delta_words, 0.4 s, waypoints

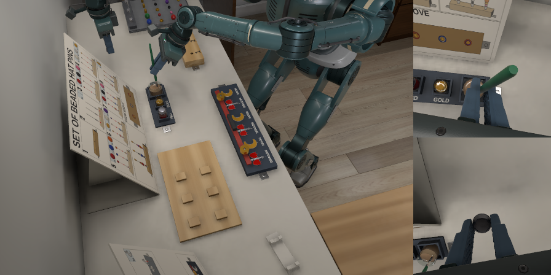R -341 724 975, -1 100 -1, -37 0 93, 24. L -186 739 875, -60 80 -10, -17 0 98, 7. Base. Camera 843, -2 78 63, 100 3 0

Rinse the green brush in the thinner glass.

R right 0 close 6 L left 9 up 1 near 7 tipaway 0 close 7 B500500500
